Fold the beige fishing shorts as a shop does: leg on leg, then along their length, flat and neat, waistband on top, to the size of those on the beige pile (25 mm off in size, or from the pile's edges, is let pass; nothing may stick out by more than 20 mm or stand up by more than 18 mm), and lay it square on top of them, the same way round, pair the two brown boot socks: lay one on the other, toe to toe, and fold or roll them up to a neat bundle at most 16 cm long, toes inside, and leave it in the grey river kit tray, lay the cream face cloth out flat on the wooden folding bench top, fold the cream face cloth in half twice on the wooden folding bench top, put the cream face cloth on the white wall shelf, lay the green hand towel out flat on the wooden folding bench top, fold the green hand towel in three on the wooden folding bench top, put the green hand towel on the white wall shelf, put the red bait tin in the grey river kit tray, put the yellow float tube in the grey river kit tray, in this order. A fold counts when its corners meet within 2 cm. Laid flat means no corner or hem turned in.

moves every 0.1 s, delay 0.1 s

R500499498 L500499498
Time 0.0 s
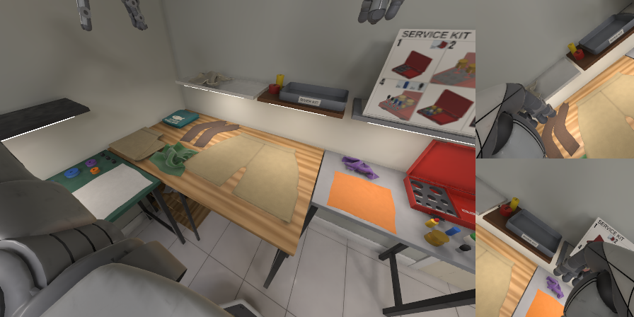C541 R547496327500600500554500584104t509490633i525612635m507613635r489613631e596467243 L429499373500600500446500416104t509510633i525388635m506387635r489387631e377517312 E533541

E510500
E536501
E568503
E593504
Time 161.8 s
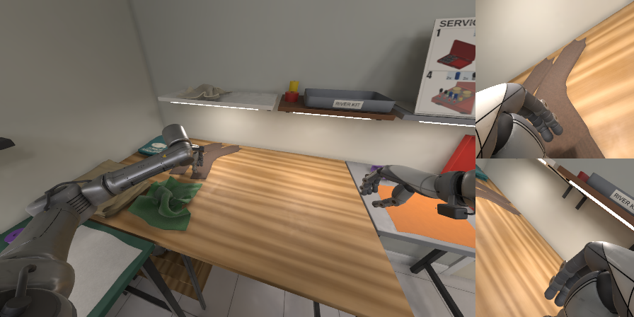C533 R595582329495597525482474595020t516532634i525568635m506569636r489570631e650523219 L453610402500600500491500400039t514477634i525422636m507422635r489421631e385583320 E515533

L500514501
L499513500
L499511500
L500508499
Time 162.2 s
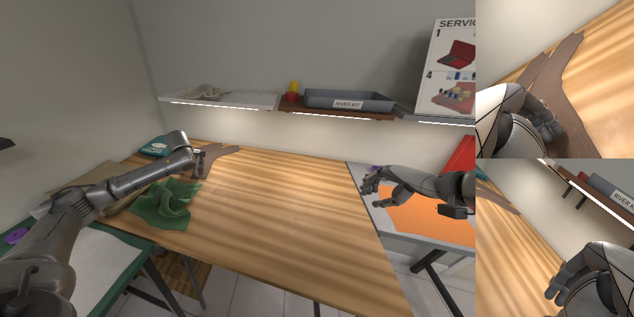C533 R595582329495597525482474595020t516532634i525568635m506569636r489570631e650523219 L453616403500600500492500400039t514477634i525422636m507422635r489421631e386587319 E515533

L500505499
hold
hold
Lt500498500i500505499m500503500r500504500
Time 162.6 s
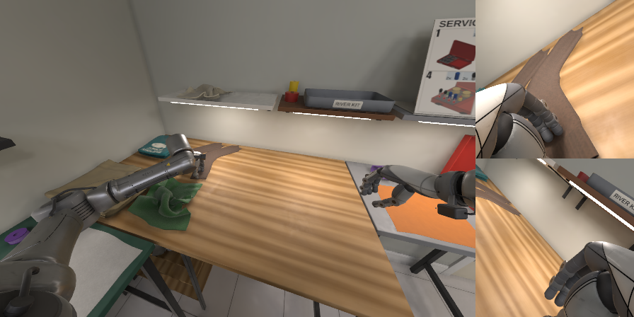C533 R595582329495597526482474595020t516532634i525568635m506569636r489570631e650523219 L453618403500600500492500400039t514477634i525422636m507422635r489421631e386588319 E515533

Lt501496500i500506499m500505500r500505500
Li500506500m500505500r500505500
Lt501497500i500504500m500505500r500505500
Lt500497500i500504500m500505500r500505500
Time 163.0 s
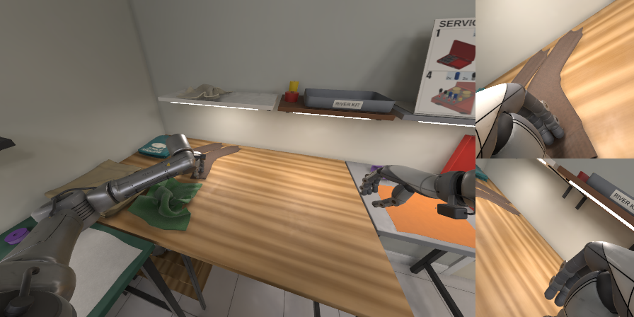C533 R595582329495597525482474595020t516532634i525568635m506569636r489570631e650523219 L453619403500600500492500400030t515474634i525427635m507427635r489426631e386588319 E515533

Lt500497500i500505500m500505500r500505500
Lt501497500i500505500m500505500r500505500
Lt501496500i500505500m500505500r500505500
Li500505500m500505500r500505500
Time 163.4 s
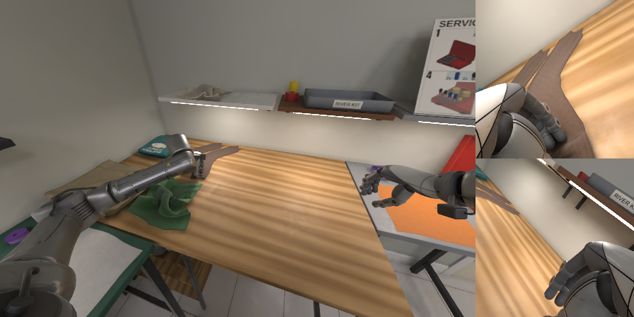C533 R595582329495597525482474595020t516532634i525568635m506569636r489570631e650523219 L453619403500600500492500400022t515471634i525433635m507433635r489432632e386588319 E515533

Lt501496500i500505500m500505500r500506500
Lt501496500i500505500m500505500r500506500
Li500505500m500505500r500506500
Lt501496500i500505500m500505500r500506500
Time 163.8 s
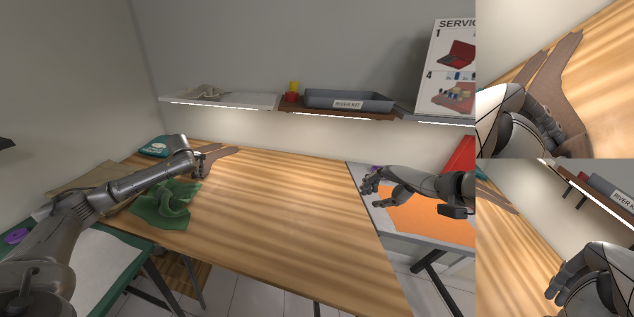C533 R595582329495597525482474595020t516532634i525568635m506569636r489570631e650523219 L453619403500600500492500400011t516466634i525439636m507439635r489440632e386588319 E515533

Lt501496500i500506500m500505500r500506500
Li500506500m500505500r500506500
Lt501496500i500506499m500505500
Lt501496501i500505499m500505500
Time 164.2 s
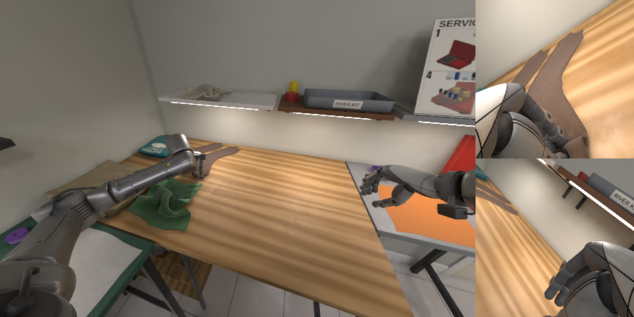C533 R595582329495597525482474595020t516532634i525568635m506569636r489570631e650523219 L453619403500600500492500400002t516463634i525445636m507445635r489447632e386588319 E515533

Lt501495500
Lt501493500
Lt501489497i498505498m499504498
Lt503472489i496514494m499509495
Lt506457478i493522488m498514492
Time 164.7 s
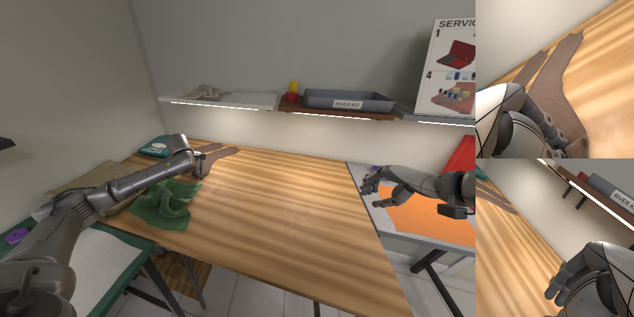C533 R595582329495597526482474595020t516532634i525568635m506569636r489570631e650523219 L453618403500600500492500400000t516462636i525447635m507447636r489448632e386588319 E515533

Lt507453474i491524487m498515492
Lt507454474i490522488
Lt506455474i491524487
Lt506455474
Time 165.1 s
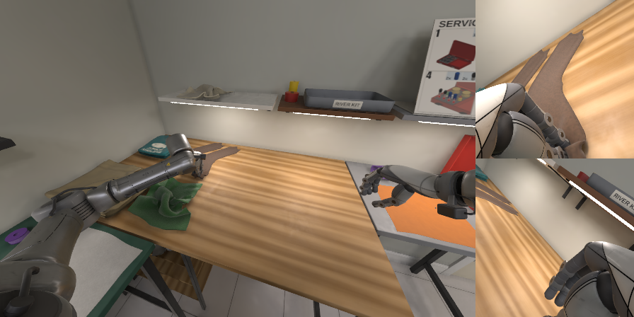C533 R595582329495597525482474595020t516532634i525568635m506569636r489570631e650523219 L453618403500600500492500400000t517459635i526447635m508447636r489448632e386588319 E515533

Lt506455474
Lt506455474
Lt506455474
Lt506455474
Lt506455474
Lt506455474
Lt506455474
Lt506455474
Lt506455474
Lt506455474
Lt506455474
Lt506455474
Lt506455474
Lt506455474
Lt506455474
Lt506455474
Lt506455474
Lt506455474
Lt506455474
Lt506455474
Lt506455474
L500497500t506455474
L501492501501501500500t506455474
L501485502503501500500t506455474
L502480502504501499500t506456474
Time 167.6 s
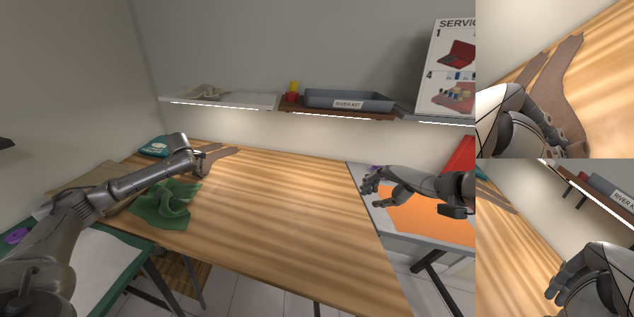C533 R595582329495597525482474595020t516532634i525568635m506569636r489570631e650523219 L453617403500600501491501400000t517459635i526447635m507447636r489448632e386587319 E515533

L503478501504501499500t506456475
L504478501503502500500t506456475
L504479502504503500500t506456475
L504479502504503499500t506456475
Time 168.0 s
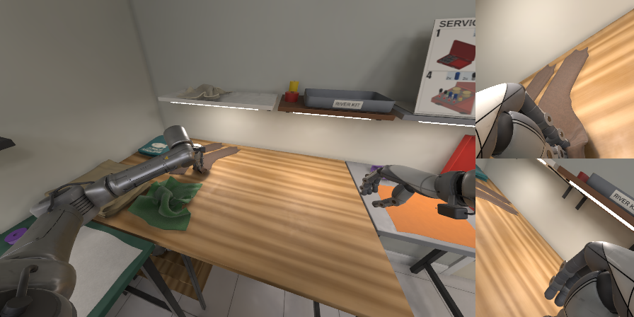C533 R595582329495597525482474595020t516532634i525568635m506569636r489570631e650523219 L455607405501600507488507401000t517459635i526447635m507447636r489448632e386584321 E515533

L505478501504503499500t506456475
L506479500504503499500t506456475
L505484499503503500500t506456475
L503488500502502500500t506456475
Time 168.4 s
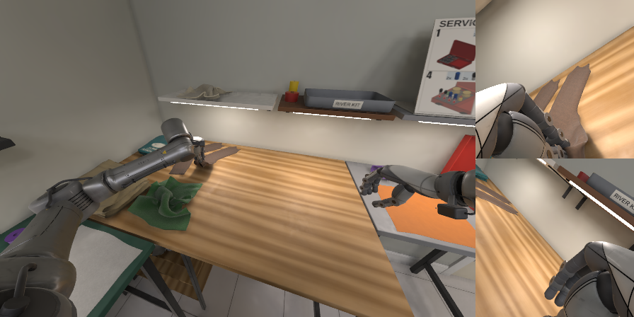C533 R595582329495597525482474595020t516532634i525568635m506569636r489570631e650523219 L457599406502599512484512402000t517458635i526447635m507447636r489448632e386582321 E515533

L502493500t506456475
Lt506456475
Lt506456475
Lt506456475
Lt506456475
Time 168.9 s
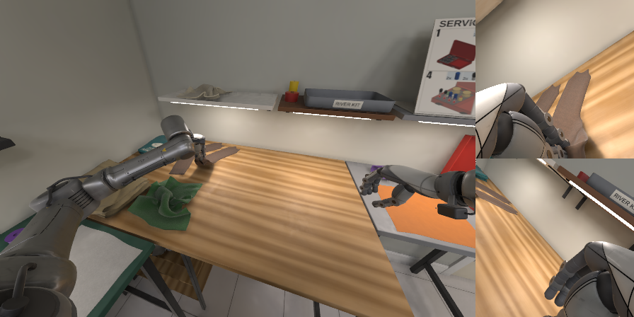C533 R595582329495597525482474595020t516532634i525568635m506569636r489570631e650523219 L458597406502599513483513402000t517458635i526447635m507447636r489448632e386581322 E515533

Lt506456475
Lt506456475
Lt506456475
L499499499501500500500t506456475
Lt506456475
Lt506456475
L500499499t506456475
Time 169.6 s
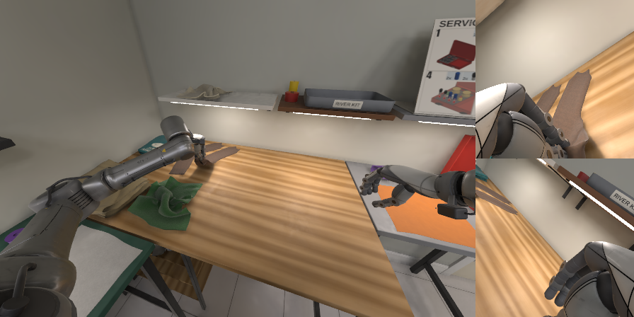C533 R595582329495597525482474595020t516532634i525568635m506569636r489570631e650523219 L457597406502599514483514402000t517458635i526447635m507447636r489448632e386581322 E515533

Lt506456475
Lt506456475
Lt506456475
Lt506456475
Lt506456475
Lt506456475
L500499499t506456475
Lt506456475
Lt506456475
Lt506456475
Lt506456475
Lt506456475
Lt506456475
Lt506456475
Lt506456475
Lt506456475
Lt506456475
Lt506456475
Lt506456475
Lt506456475
Lt506456475
Lt506456475
Lt506456475m497515491
Lt506456475
Lt506456475
Lt506456475
Lt506456475
Lt506456475
Lt506456475
Lt506457475
Lt506457475
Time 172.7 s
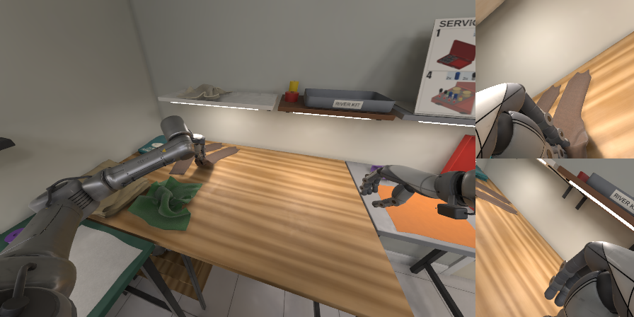C533 R595582329495597525482474595020t516532634i525568635m506569636r489570631e650523219 L458597406502599514483514402000t517458634i526447636m508447637r489448632e386581322 E515533

Lt506457475
Lt506457475m497515491
Lt506457475
Lt506457475
L502497498500501500500t506457475
L507491497501503499500t506457475
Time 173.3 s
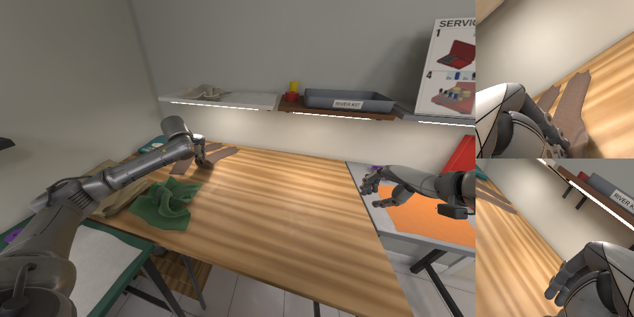C533 R595582329495597525482474595020t516532634i525568635m506569636r489570631e650523219 L458597406502599514483514402000t517458634i526446636m506447636r489448632e386581322 E515533

L514484495503506499500t506457475e502493504
L522477492504509499500t506457475
L527473491505512498500t506457475
L530475490506512498500t506457475
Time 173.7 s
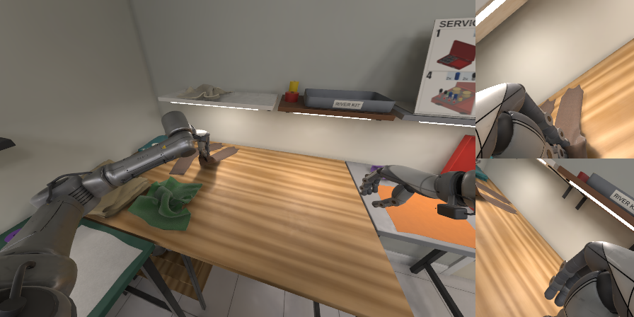C533 R595582329495597525482474595020t516532634i525568635m506569636r489570631e650523219 L465590404505598518473518405000t517457634i526447636m506447636r489448632e387579324 E515533

L531479489505512498500t506457475
L531483488504511498500t506457475
L531486487504511498500t506457475
L533488487503510498500t506457475
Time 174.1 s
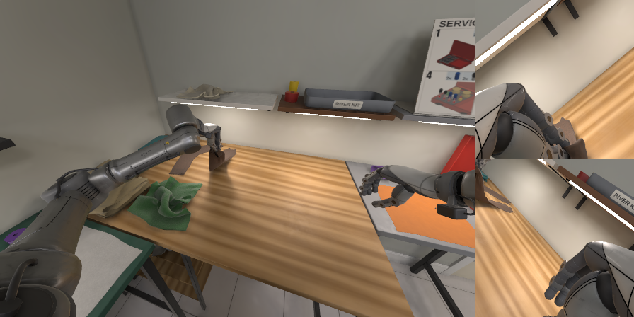C533 R595582329495597525482474595020t516532634i525568635m506569636r489570631e650523219 L479582400511597523458526413000t517457634i526447636m506447636r489448632e391577327 E515533

L534489486502510498500t506457475
L534489486502510498500t506457475
L534491486502509498500t506457475
L536492486502509498500t506457475
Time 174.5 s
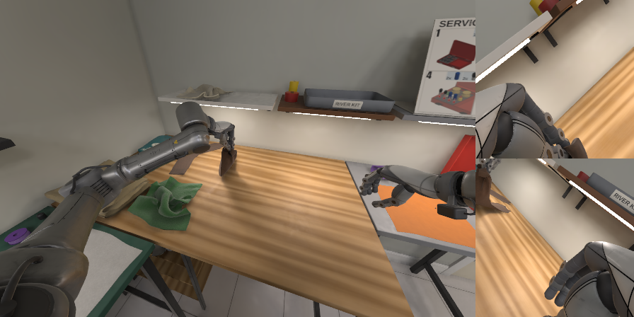C533 R595582329495597525482474595020t516532634i525568635m506569636r489570631e650523219 L495577393517595525446530421000t517457634i526447636m506447636r489448632e400578332 E515533

L537493485502509498500t506457475
L537494485502510498500t506457475
L535496486501509498500t506457475
L528497489501507499500t506457475
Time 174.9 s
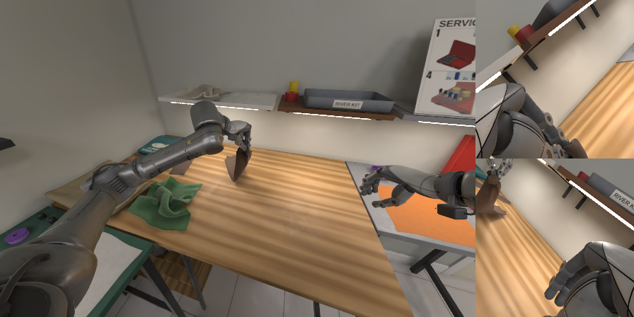C533 R595582329495597525482474595020t516532634i525568635m506569636r489570631e650523219 L510575388522594525437533429000t517457634i526447636m506447636r489448632e407578336 E515533

L518498492501505499500t506457475
L508499495t506457475
Lt506457475
Lt506457475
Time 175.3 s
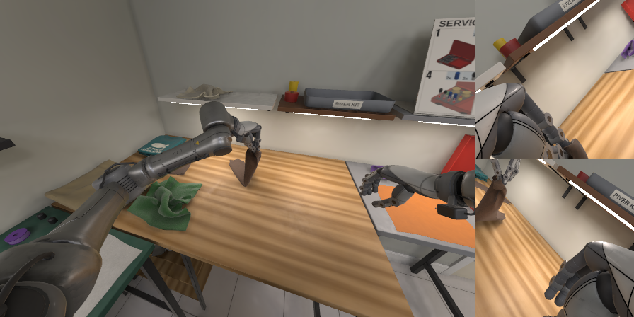C533 R595582329495597525482474595020t516532634i525568635m506569636r489570631e650523219 L517575386524594524434534433000t517457634i526447636m506447636r489448632e412579338 E515533

Lt506457475
Lt506457475
Lt506457475
Lt506457475
L498499500t506457475
Lt506457475
Lt506457475
Lt506457475
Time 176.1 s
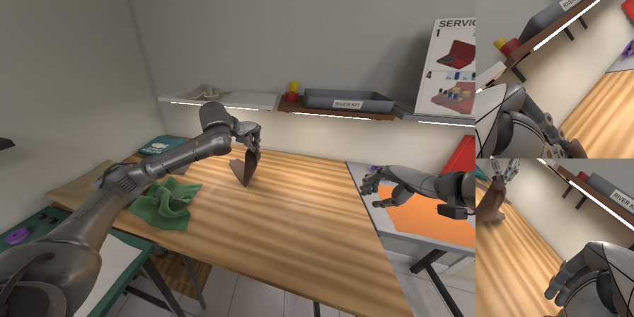C533 R595582329495597525482474595020t516532634i525568635m506569636r489570631e650523219 L516575386524594524434534433000t517457634i526447636m506447636r489448632e412579338 E515533

Lt506457475
Lt506457475
R499497499 L499497499t506457475
R499493499e499492503 L499493499t506457475e499492500
R499488499e499486503 L499488499t506457475e499487500
R499483499e500483503 L499484499t506457475e500484500
R499480499e500482503 L499480499t506457475e501482500
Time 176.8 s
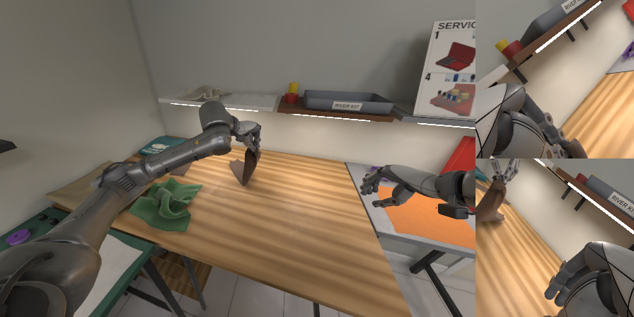C533 R595582329495597526482474595020t516532634i525568635m506569636r489570631e650522219 L516574386524594524434534433000t517457634i526447636m506447636r489448632e412578338 E515533

R499476499e500479503 L499476499t506457475e501478501
R499472499e500477502 L499472499t506457475e502475501
R499473499e500476502 L499473499t506457475e501476501
R499475499500501500500e500476503 L499475499t506457475e501477501
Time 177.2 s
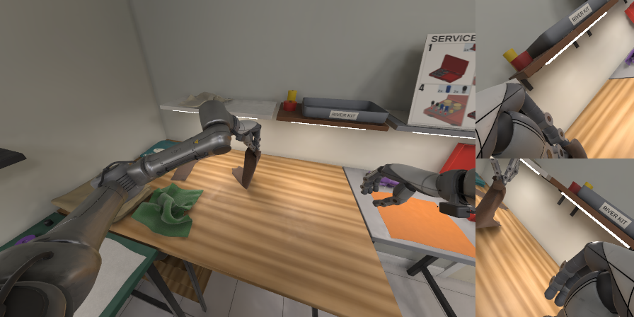C533 R595581329495597526482474595020t516532634i525568635m506569636r489570631e650522218 L516573386524594524434534433000t517457634i526447636m506447636r489448632e412578338 E515533

R499477499e500478503 L499478499t506457475e501479500
R499478499e500479503 L499478499t506457475e501479500
R499478499e500478503 L499477499t506457475e501479500
R499477499e500478503 L499477499t506457475e501478500
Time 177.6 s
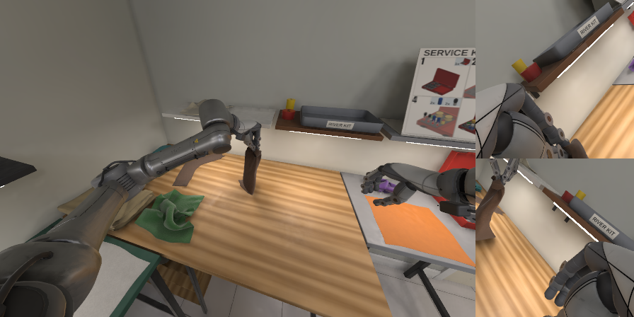C533 R595581329495597525483474595020t516532634i525568635m506569636r489570631e650520218 L516573386524594524434534433000t517457634i526447636m506447636r489448632e412576338 E515533

R499476499e500478503 L499476499t506457475e501478500
R500476499e500477503 L499476499t506457475e501478500
R500476499e500477503 L499476499t506457475e501477500
R499476499e500477503 L499477499t506457475e501477500
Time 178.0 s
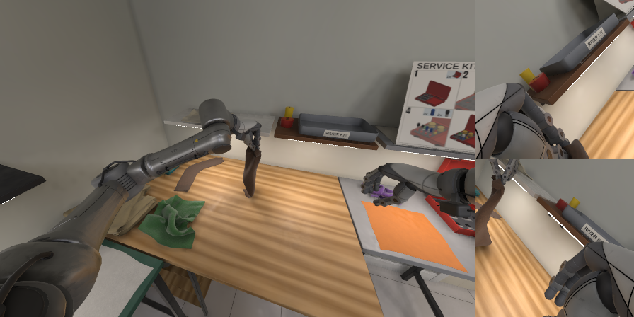C533 R595581329495597525483474595020t516532634i525568635m506569636r489570631e650522218 L516573386524594524434534433000t517457634i526447636m506447636r489448632e412577338 E515533

R499477499e500477503 L499476499t506457475e501478500
R499477499e500477503 L499477499t506457475e501478500
R499477499e500477503 L499477499t506457475e501478500
R499476499e500477503 L498476499t506457475e501478500
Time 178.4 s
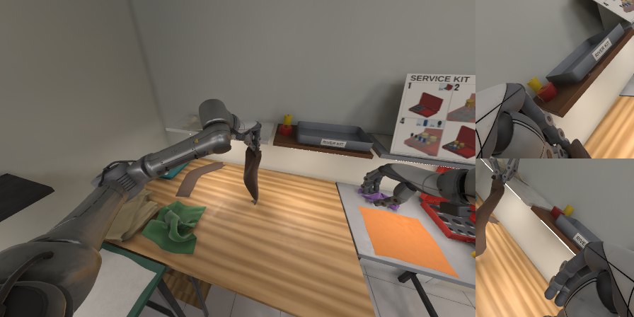C533 R595581329495597525483474595020t516532634i525568635m506569636r489570631e650522218 L517573386524594524434534433000t517457634i526447636m506447636r489448632e412578338 E515533

R499475500e500477503 L498475499t506457475e501477500
R499476499e500478503 L499476499t506457475e501477501
R498477499e500479503 L499478499t506457475e501479501
R499480499e500480503 L499480499t506457475e501481500
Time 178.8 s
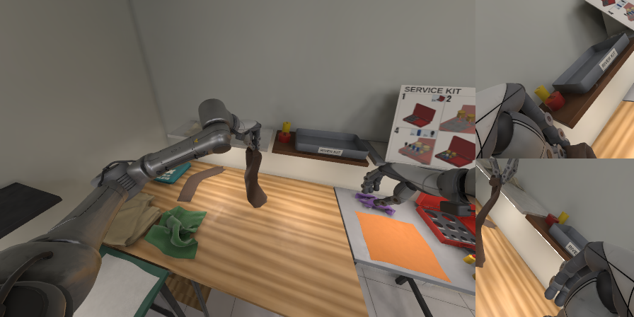C533 R595581329495597526483474595020t516532634i525568635m506569636r489570631e650522218 L516573386524594524434534433000t517457634i526447636m506447636r489448632e412577338 E515533

R499479499e500480503 L499479499t506457475e501481500
R499479499e500480503 L499479499t506457475e501480500
R499480499e500480504 L499481499t506457475e501481500
R499484499e501481505 L499484499t506457475e501484499
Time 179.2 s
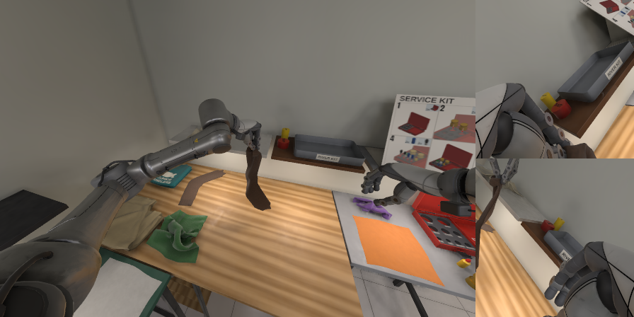C533 R595580329495597526483474595020t516532634i525568635m506569636r489570631e650521218 L516573386524594524434534433000t517457634i526447636m506447636r489448632e412577338 E515533

R499488499e501485505 L499488499t506457475e501488499
R499493499e500492504 L499493499t506457475e500493500
Lt506457475
Lt506457475
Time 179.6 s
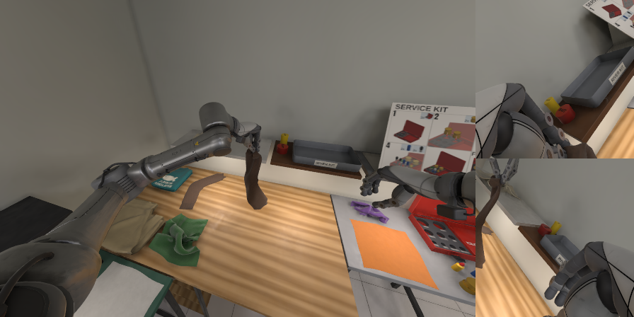C533 R595583329495597525483474595020t516532634i525568635m506569636r489570631e650522219 L516575386524594524434534433000t517457634i526447636m506447636r489448632e412579338 E515533

Lt506457475
Lt506457475
Lt506457475
Lt506457475
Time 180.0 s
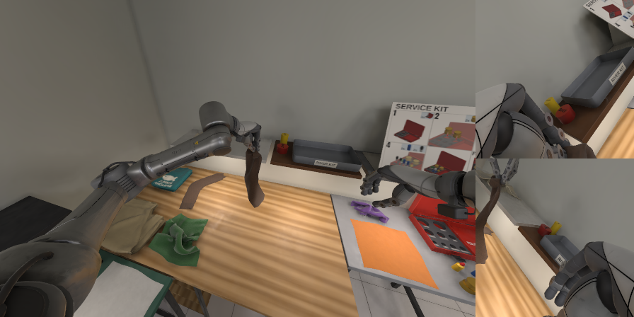C533 R595582329495597525483474595020t516532634i525568635m506569636r489570631e650522218 L516574386524594524434534433000t517457634i526447636m506447636r489448632e412578338 E515533

Lt506457475
R499500499 L500499498t506457475
R502505497499499500500 L506500497500501500500t506457475
R506512494 L514502495500503500500t506457475
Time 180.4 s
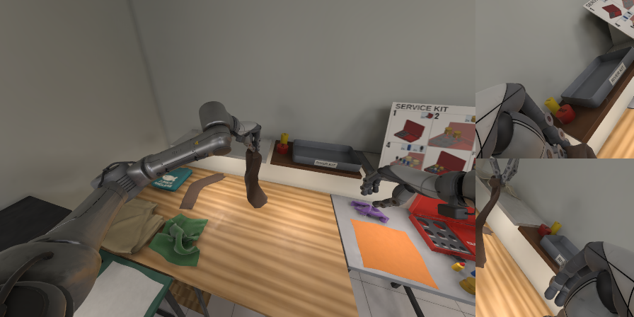C533 R595582329495597525483474595020t516532634i525568635m506569636r489570631e650522219 L517574386524594524434534433000t517457634i526447636m506447636r489448632e412578338 E515533

R511520490498499499500 L524504492500504500500t506457475
R515526487497499499500 L531505489500505500500t506457475
R516528486497498499500 L535505489501506500500t506457475
R516528486497498499500 L535505489501506499500t506457475
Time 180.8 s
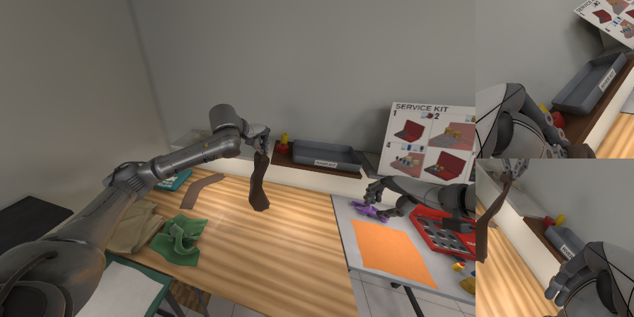C533 R600592324496597522481478596020t516532634i525568635m506569636r489570631e650525214 L528577382525594522429534438000t517457634i526447636m506447636r489448632e422580340 E515533

R515528487497498499500 L534506489500506499500t506457475
R515528487497499499500 L533505489500506500500t506457475
R515529487496499499500 L533505489500506500500t506457475
R515529486496498499500 L533505489500505499500t506457475
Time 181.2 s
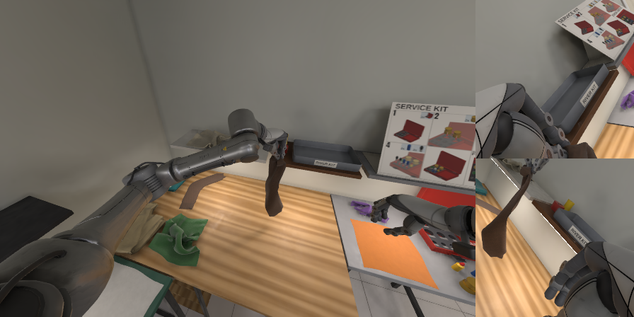C533 R606603320496598518478482596020t516532634i525568635m506569636r489570631e651527212 L541579379527594520425533443000t517457634i526447636m506447636r489448632e431581342 E515533

R515529487497498499500 L533506489501505499500t506457475
R515529487497499500500 L533506490501506499500t506457475
R515529487496499500500 L534505489500506500500t506457475
R514527487497498499500 L532505489500506500500t506457475
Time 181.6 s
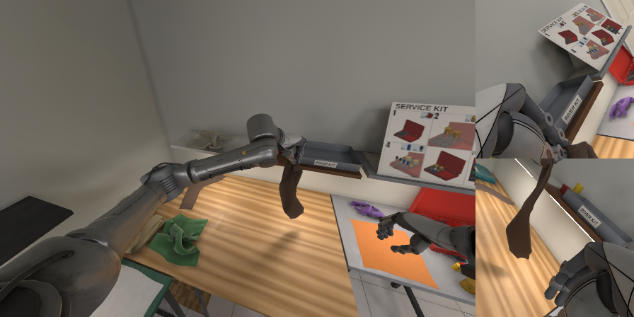C533 R614616314497599513476487596020t516532634i525568635m506569636r489570631e651529211 L556582374529594518421534450000t517457634i526447636m506447636r489448632e442582343 E515533

R511522489498498499500 L526504491500505499500t506457475
R508516491498499499500 L518502493500503499500t506457475
R503508495 L508500496t506457475
Lt506457475
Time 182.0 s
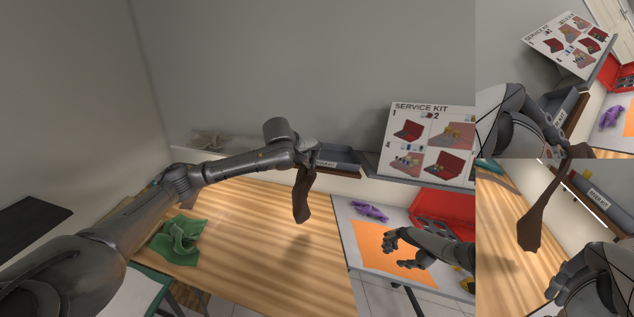C533 R619626310497600509473491596020t516532634i525568635m506569636r489570631e651532211 L568584371529594516417533455000t517457634i526447636m506447636r489448632e451582343 E515533

Lt506457475
Lt506457475
Lt506457475
Lt506457475
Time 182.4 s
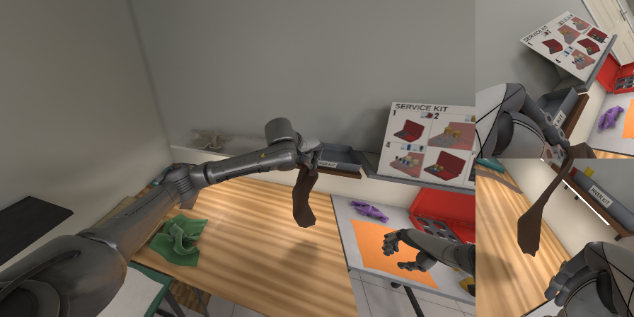C533 R619627309498600509473491596020t516532634i525568635m506569636r489570631e652532211 L569584371530594516417534455000t517457634i526447636m506447636r489448632e452582342 E515533

R498499500 Lt506457475
R497499500 Lt506457475
Lt506457475
Lt506457475
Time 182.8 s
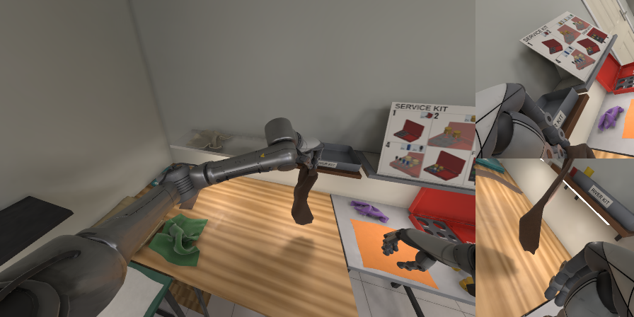C533 R619627310498600509473491596020t516532634i525568635m506569636r489570631e651532211 L569585371530594516417534455000t517457634i526447636m506447636r489448632e452582342 E515533

Lt506457475
Lt506457475
Lt506457475 E500501
Lt506457475 E487514
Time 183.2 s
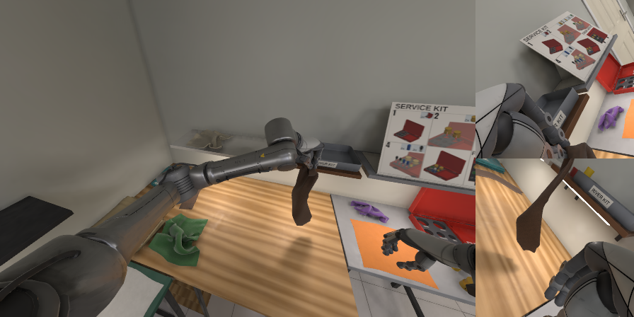C533 R619627310498600509473491596020t516532634i525568635m506569636r489570631e651532211 L569584371530594516417534455000t517457634i526447636m506447636r489448632e452582342 E515533

Lt506457475 E464536
Lt506457475 E443557
Lt506457475 E440560
Lt506457475 E457543
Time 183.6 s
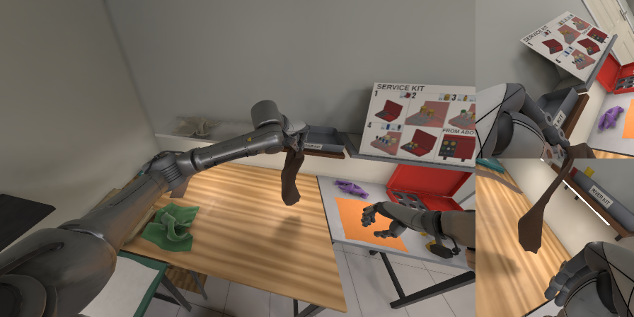C541 R606624328496600508460491591020t516532634i525568635m506569636r489570631e652529235 L547581381527594520425534443000t517457634i526447636m506447636r489448632e436579336 E506542

Lt506457475
Lt506457475
Lt506457475
Lt506457475
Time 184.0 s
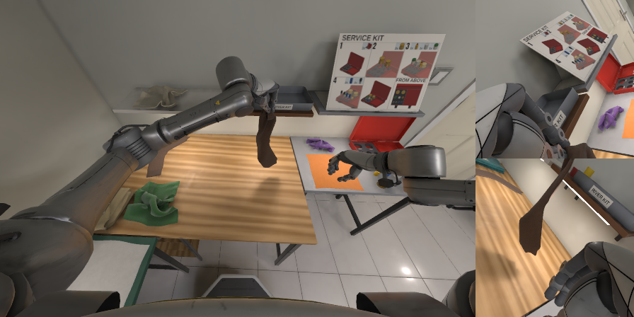C548 R594622340495600508450491586020t516532634i525568635m506569636r489570631e651526253 L530579387525594523432534435000t517457634i526447636m506447636r489448632e425577329 E500548

Lt506457475
Lt506457475
Lt506457475
Lt506457475
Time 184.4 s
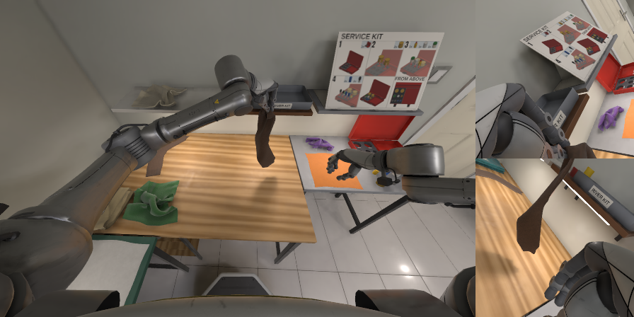C548 R594621341495600508450491586020t516532634i525568635m506569636r489570631e651526254 L530579387525594523432534435000t517457634i526447636m506447636r489448632e424577329 E500548

Lt506457475
Lt506457475
Lt506457475
Lt506457475
